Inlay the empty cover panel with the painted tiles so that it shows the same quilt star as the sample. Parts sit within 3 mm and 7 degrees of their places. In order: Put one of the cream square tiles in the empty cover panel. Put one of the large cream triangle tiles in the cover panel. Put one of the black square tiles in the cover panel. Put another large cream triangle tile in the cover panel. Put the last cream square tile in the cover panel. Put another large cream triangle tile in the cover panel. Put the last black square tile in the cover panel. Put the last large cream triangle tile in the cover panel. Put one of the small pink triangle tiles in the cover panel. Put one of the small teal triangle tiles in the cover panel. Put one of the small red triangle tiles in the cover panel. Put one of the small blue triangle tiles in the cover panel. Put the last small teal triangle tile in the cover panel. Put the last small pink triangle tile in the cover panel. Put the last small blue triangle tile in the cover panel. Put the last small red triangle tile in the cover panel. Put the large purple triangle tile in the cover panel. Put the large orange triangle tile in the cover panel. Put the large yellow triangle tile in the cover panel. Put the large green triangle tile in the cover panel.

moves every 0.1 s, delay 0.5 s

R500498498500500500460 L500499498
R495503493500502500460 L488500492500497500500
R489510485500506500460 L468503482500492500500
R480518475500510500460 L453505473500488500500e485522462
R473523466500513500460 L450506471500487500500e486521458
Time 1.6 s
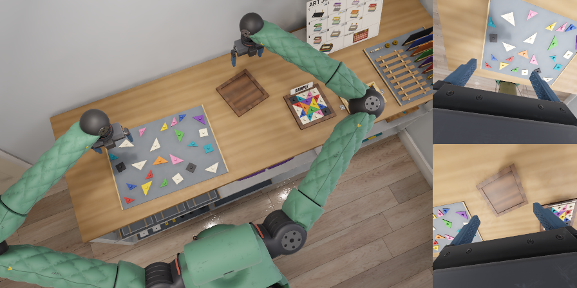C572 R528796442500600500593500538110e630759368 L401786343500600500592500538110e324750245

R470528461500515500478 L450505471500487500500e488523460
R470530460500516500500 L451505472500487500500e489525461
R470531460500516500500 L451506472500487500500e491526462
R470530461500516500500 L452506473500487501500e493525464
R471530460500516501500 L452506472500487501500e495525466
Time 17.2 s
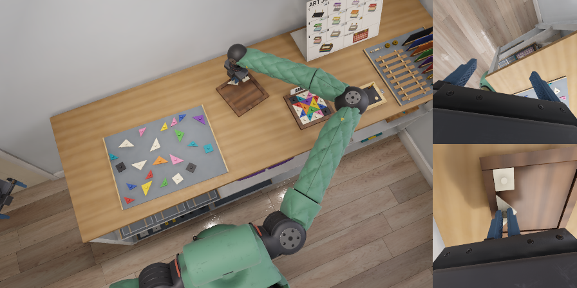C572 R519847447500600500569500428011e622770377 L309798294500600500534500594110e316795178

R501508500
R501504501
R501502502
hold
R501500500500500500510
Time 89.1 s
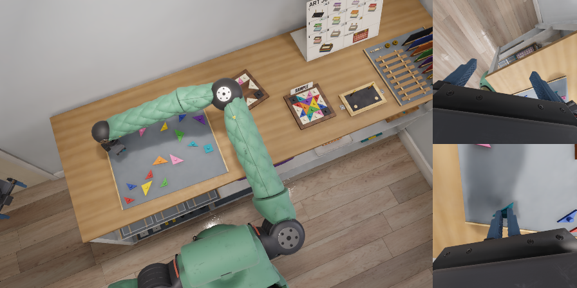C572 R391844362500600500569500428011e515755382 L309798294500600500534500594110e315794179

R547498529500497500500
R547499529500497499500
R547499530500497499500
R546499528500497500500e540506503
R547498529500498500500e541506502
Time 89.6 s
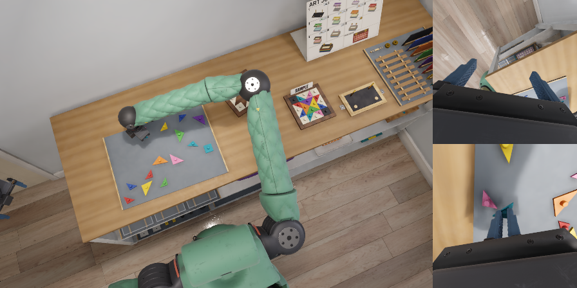C572 R412845375500600500572500431011e535755387 L309798293500600500534500594110e316794179

R547498528500498500500e539507501
R547499529500497500500e539509500
R547499529500497500500e537509498
R547499529500497499500e538509497
R547498529e536511497
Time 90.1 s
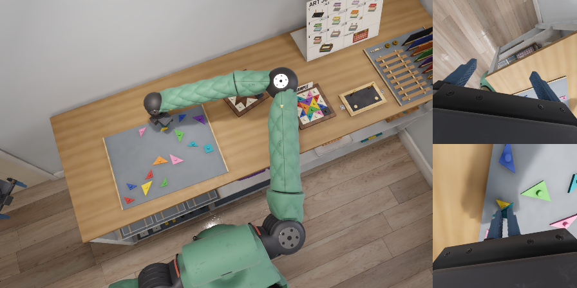C572 R439845392500600500576500435011e564757390 L309798294500600500534500594110e316795179

R547498529500497500500e536509495
R547499529500497500500
R547499529501497500500
R547499528501498500500
R548498529500497500500e530509492
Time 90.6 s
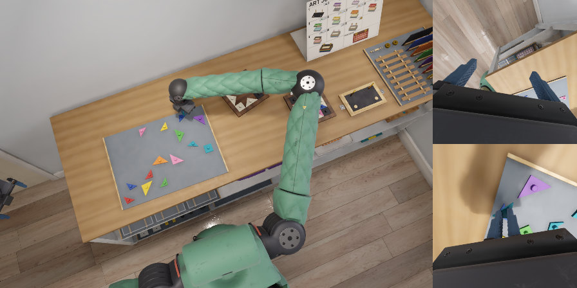C572 R463845407500600500579500439011e587761388 L309798293500600500534500594110e316795178

R548498529500497499500e526508492
R546498529500497499500e524509492
R546500528500498500500e524511492
R542499526500498500500e520509493
R536500522501498500500e515509495
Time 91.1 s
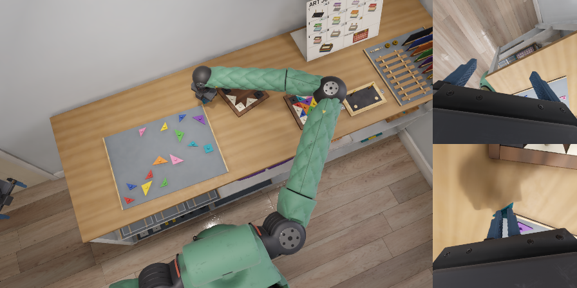C572 R487845422500600500582500443011e608765383 L309798293500600500534500594110e316795178

R527504516e508508498
R518508510500499500500e503507500
R509507505
hold
hold
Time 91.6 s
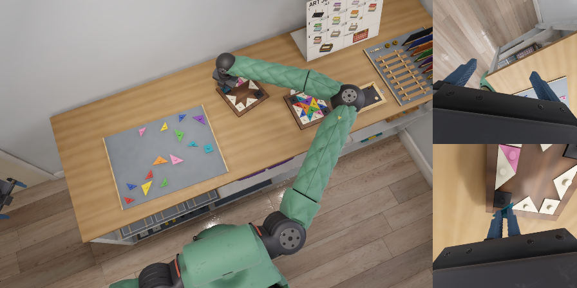C572 R508844435500600499585500447011e620769378 L309798293500600500534500594110e316795178

R501498499
hold
hold
R501505500
R501511500500499500500
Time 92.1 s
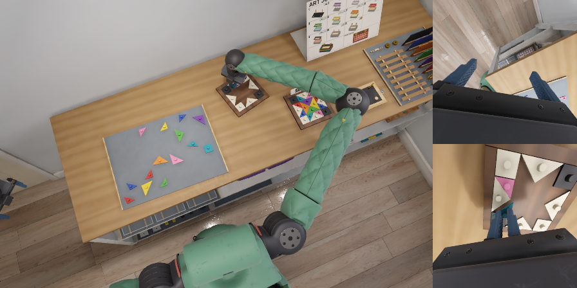C572 R516847440500600500585500448011e624771377 L309798293500600500534500594110e316795178

R502512499
R501508499
R499505501
R497503502
R498501502
R500499501500500500510
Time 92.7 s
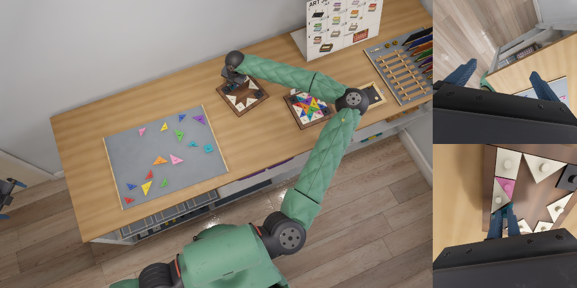C572 R516850441500600500586500449011e624772377 L309798293500600500534500594110e316795178

R501499500501500500506
hold
hold
R501497500
R501489500
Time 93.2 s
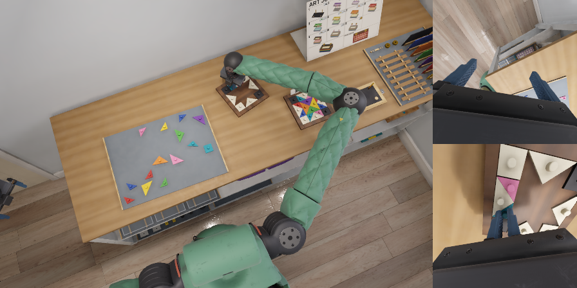C572 R515853441500600499586500449011e622773378 L309798293500600500534500594110e316795178

R500480498500501500507
R494478490500502500500e493489501
R485483480500504500500
R475489469500506500500
R468495460499507500500
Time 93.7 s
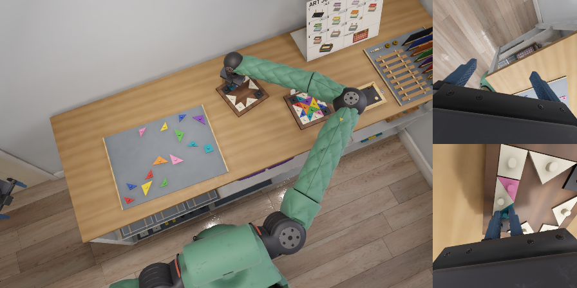C572 R515851441500600500586500449017e622773378 L309798293500600500534500594110e316795178

R465498457499507501500e477492509
R465500457500508501500e475490509
R465499457500508500500e474489509
R465498456500508500500e471491510
R464498456500508500500e469490510
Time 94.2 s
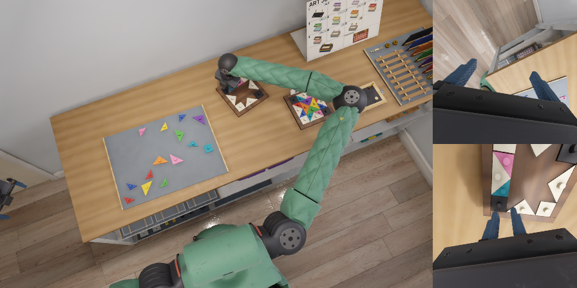C572 R505844430501600500582500442024e619768378 L309798293500600500534500594110e316795178

R465499457500508501500e467491510
R466499457499508501500e464492510
R465499456499508501500e462490509
R465499457500508500500
R465499457500508500500
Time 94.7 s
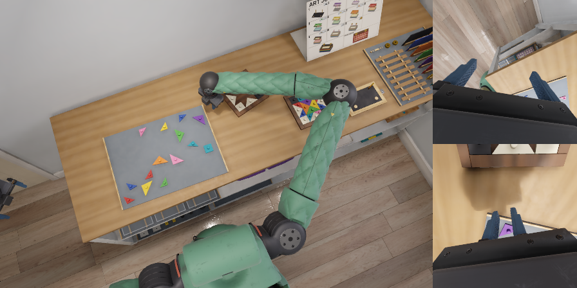C572 R486844408501600501572500431024e607762382 L309798293500600500534500594110e316795178

R465499458500508500500
R465499457500508501500e454490505
R465498457500508501500e452488503
R465498456499508501500e450490502
R465498456499508500500e448491501
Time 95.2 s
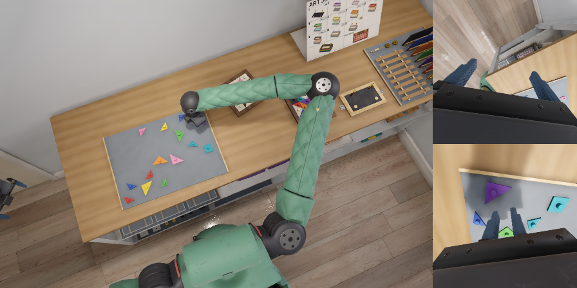C572 R467844386501600500562500421024e589755386 L309798293500600500534500594110e316795179

R465499457500508500500
R465499457500508501500
R466499457500508501500
R466498458500508501500e447493493
R466498458500507500500e445492490
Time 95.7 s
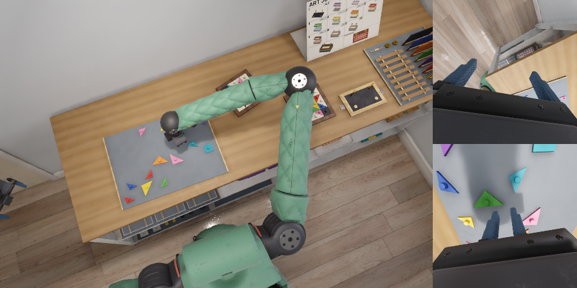C572 R448844364501600500549500413024e566749387 L309798293500600500534500594110e316795179

R468498460500507500500e449495489
R473500466500506501500e456499490
R481502476499505501500e467502493
R488504484499503501500
R495504492
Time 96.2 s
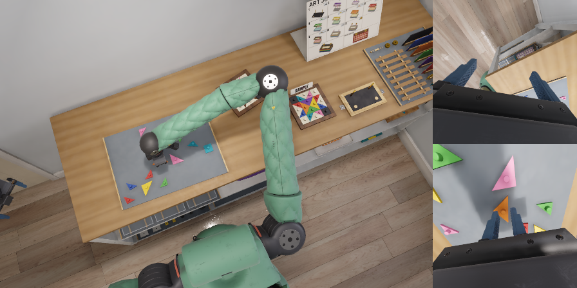C572 R430844342500600500537500407024e540743383 L309798293500600500534500594110e315794179

hold
R501499499500500500500
hold
R501500500
R501508500
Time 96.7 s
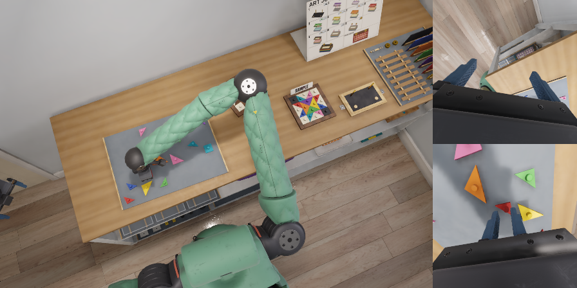C572 R420846331500600500529500404024e526742380 L309798294500600500534500594110e315794179

R502516499
R502515499
R501509500
hold
R501500499500500500476
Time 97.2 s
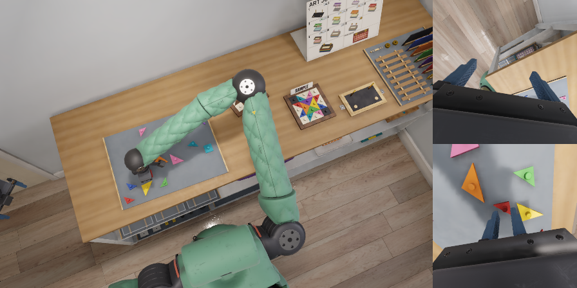C572 R419847331500600500530500404024e526742380 L309798293500600500534500594110e315794179

hold
hold
hold
R501497500
R501489499
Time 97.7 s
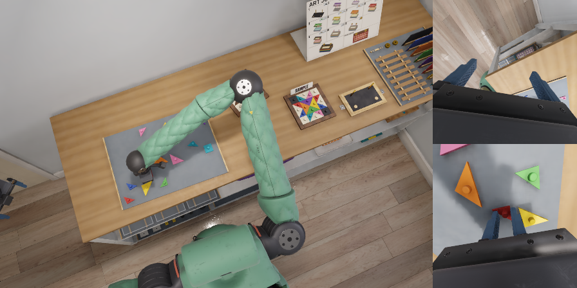C572 R420853331500600500529500404024e524746381 L309798293500600500534500594110e315794179

R503481501
R510479509500495500500
R519483519500490500500e526501507
R530489530500484500500e538507512
R537494538500480500500e546513515
R540498542500478500500e550517515
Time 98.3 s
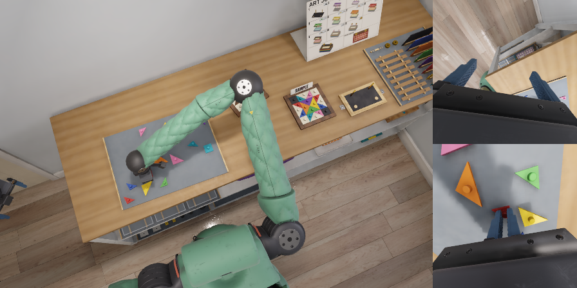C572 R420851331500600500530500404011e524745381 L309798293500600500534500594110e315794179

R540499542500477500500e550518512
R540499542500477500500e549517509
R540498542501478500500e548518507
R540499541501478500500e547519505
R540499542500478500500e546519503
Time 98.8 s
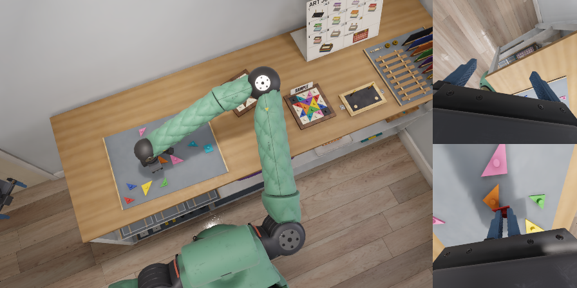C572 R430844342500600500549500413011e542745384 L309798293500600500534500594110e315794179

R540499543500477499500e545518501
R541499543501477500500e543519499
R540499541501478500500e541518497
R541498542500478500500e540516495
R540499542500477499500e536517495
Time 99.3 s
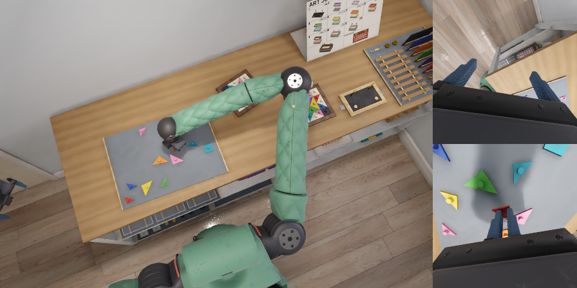C572 R453845366500600500582500442011e576755388 L309798293500600500534500594110e316795179

R540499542500477500500e534515493
R540499543501477500500
R541499542501478500500
R540498542500478500500
R540499542500478499500e523512493
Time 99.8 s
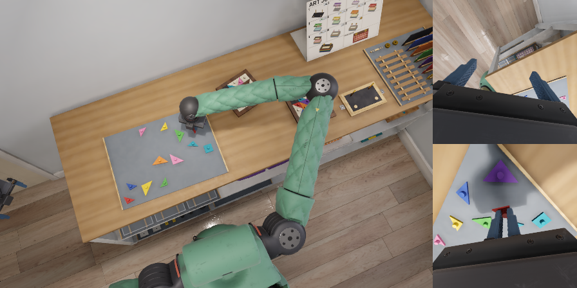C572 R472844386500600500597500475011e596762386 L309798293500600500534500594110e316795179

R540499542501477499500e519509493
R540498541501477500500e518510493
R536499537500480500500e514511495
R531500533500483500500e511508496
R523504524501487500500
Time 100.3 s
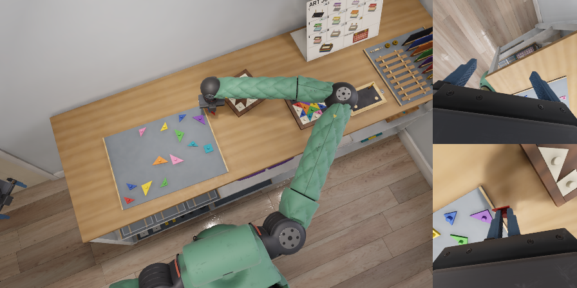C572 R492844408499600499599501516011e615770381 L309798293500600500534500594110e316795179

R516508515501491500500
R508506507
R503502502
hold
hold
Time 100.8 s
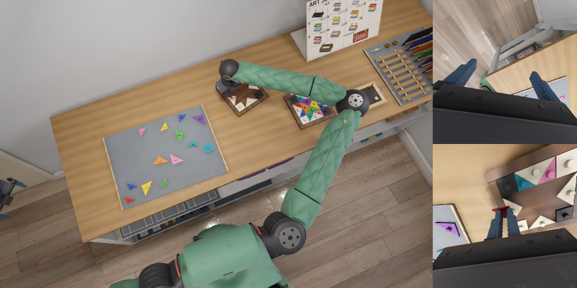C572 R512845430500600499585500553011e627775376 L309798293500600500534500594110e316795178

R501505500
R501511501
R501512500
R500508500
R498505498
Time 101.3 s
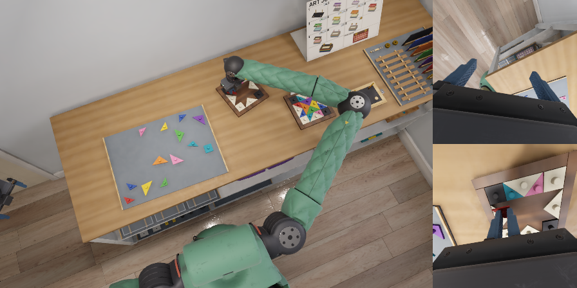C572 R515847432500600500582500557011e627777376 L309798293500600500534500594110e316795178

R496502498
R497500498
R499500499500500500510
R501500499500500500506
hold
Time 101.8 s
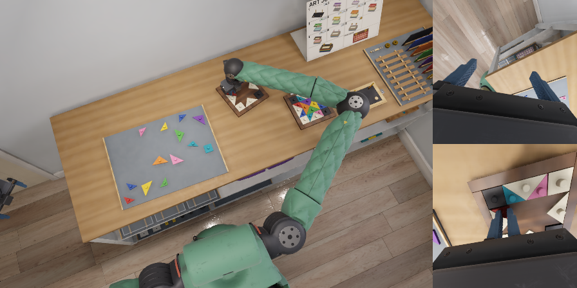C572 R515852433500600500582500557011e627778376 L309798294500600500534500594110e316795178

hold
R501497500
R501489500
R499480498500500500507
R490479493e489490504
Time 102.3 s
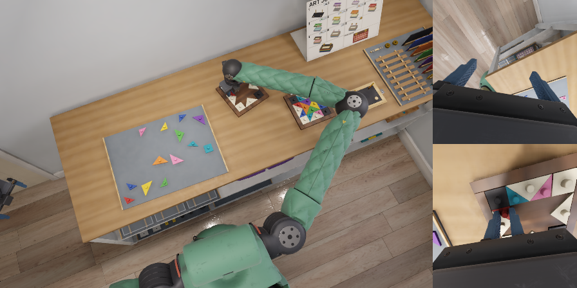C572 R513853432500600500582500557016e626779377 L309798293500600500534500594110e316795178

R478483487e481489508
R464489481500501500500e472490513
R455495476e463492517
R451499473500501500500e459492518
R450499473500501501500e457493517
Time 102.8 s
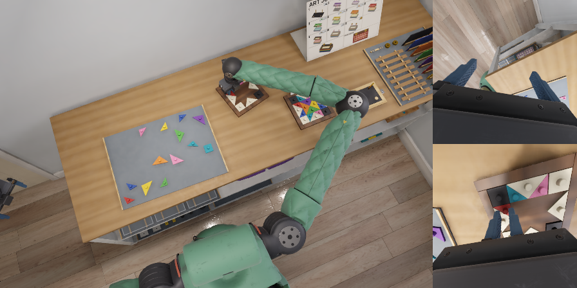C572 R512847431500600500582500557017e625776377 L309798293500600500534500594110e316795178

R449498472500501501500e456493516
R450498472500502501500e452496516
R451498473e452495514
R450499473e449495513
R455499475500501500500e452497511
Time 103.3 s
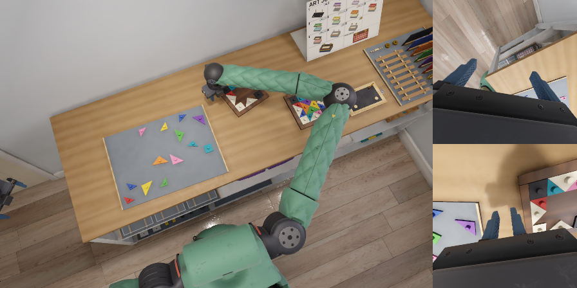C572 R492845421501600500583499556024e613772382 L309798294500600500534500594110e316795178

R461499478e458499509
R473502485e469501506
R482505489
R493504495500501501500
hold
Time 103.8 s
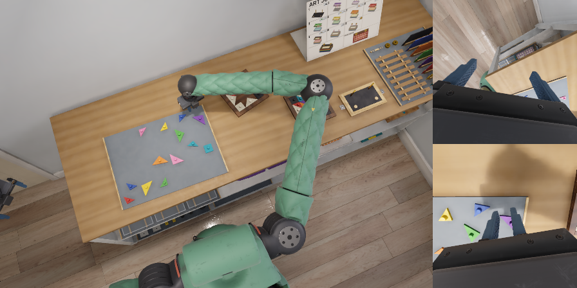C572 R465845407500600500584500554024e591767389 L309798293500600500534500594110e316795178

hold
hold
hold
R500509500
R500518500
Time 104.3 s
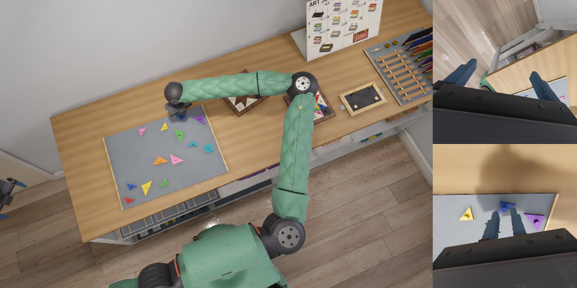C572 R454846402500600500585500553024e578767392 L309798294500600500534500594110e316795179

R501516499
R502507499
R502502499
R501500499500500500476
R501499500
R501499500
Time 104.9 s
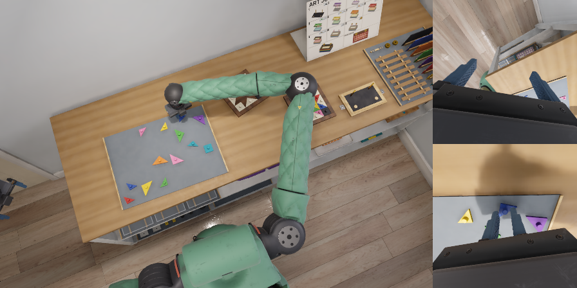C572 R453851402500600500585500553024e577770393 L309798293500600500534500594110e316795179

hold
R501498499
R501489499
R502481500500501500500
R508478502500507500500e503490497
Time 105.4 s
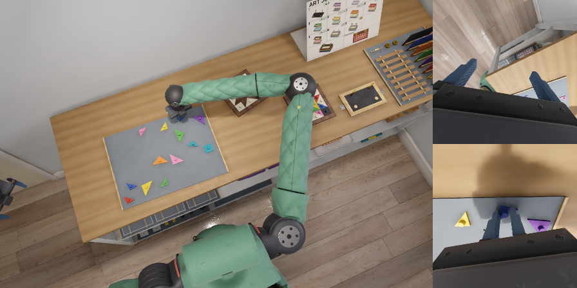C572 R453853402500600500585500553011e577770393 L309798293500600500534500594110e316795179

R516483504500515500500e509490496
R524488507500525500500e517492495
R529495508500531500500e521496495
R532498510500534500500
R532499510500534500500
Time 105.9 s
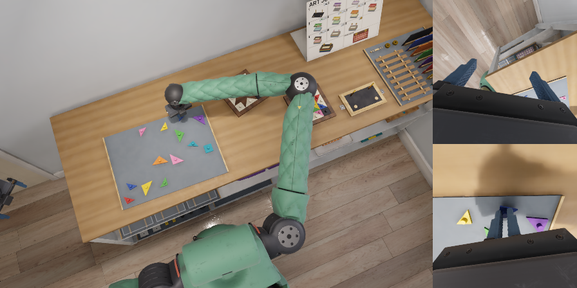C572 R454849402500600500585500553011e578769392 L309798294500600500534500594110e316795179

R531499509500534500500
R532498509500535500500e522498493
R532498509500534500500e521496492
R532498509500534500500e519499493
R533499510500535500500e521499492
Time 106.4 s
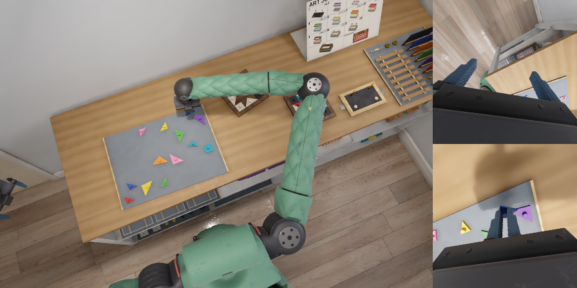C572 R467844406500600500600500505011e592764388 L309798293500600500534500594110e316795178

R532499510500535500500
R531499509500534500500
R532498510500535499500
R533499509500534499500e520500491
R532499509500534500500e518500491
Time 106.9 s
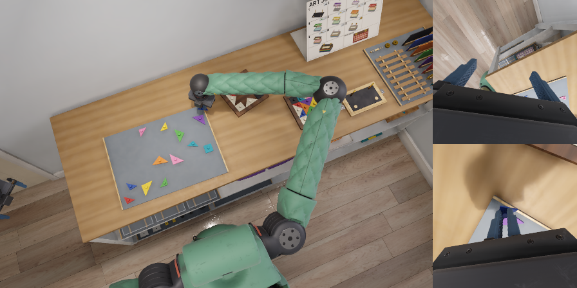C572 R483844411500600500584500446011e606763383 L309798293500600500534500594110e316795178

R532499510500535500500e519502491
R532499510500534500500e518503491
R532499510501534500500e519502490
R531498509501534500500e518502490
R529499508500531500500e514503492
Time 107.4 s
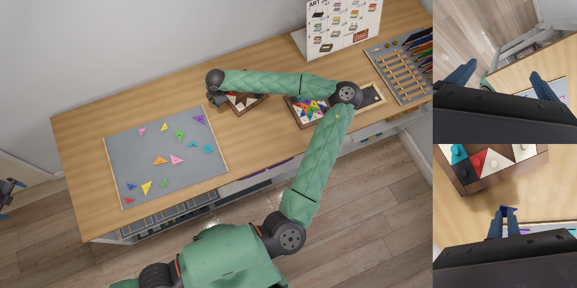C572 R499845416500600500537500407011e618763377 L309798293500600500534500594110e316795178

R526500507500527500500
R518504505500519499500
R513508504500513499500e503511502
R506507502500507500500
hold
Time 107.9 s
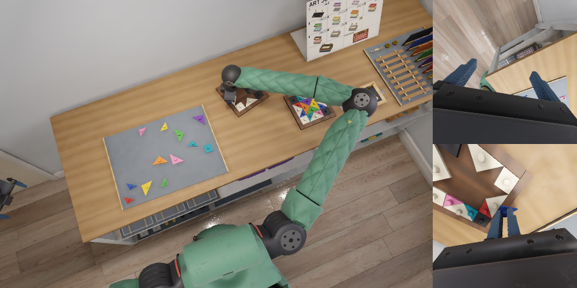C572 R513844420500600500482500402011e628764372 L309798293500600500534500594110e316795178

R501499499
hold
hold
R501505499
R502511499
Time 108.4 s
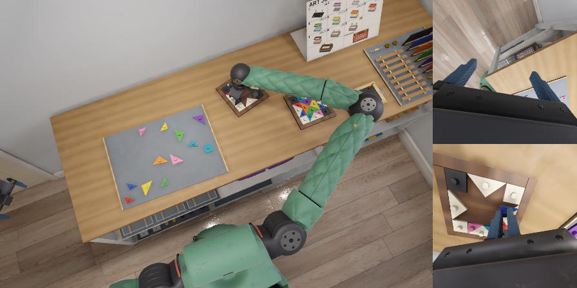C572 R522847423500600500451500413011e634768369 L309798294500600500534500594110e316795178

R502512499
R501509499
R499505497
R498502495
R498501495
